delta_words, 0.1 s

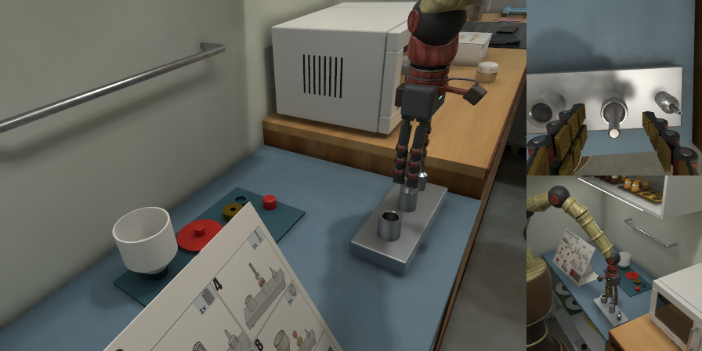R 270 389 617, 0 100 0, 61 0 79, 66. Base. Camera 524, -4 53 85, 100 8 0

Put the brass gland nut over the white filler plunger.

R left 1 up 22 tipaway 0
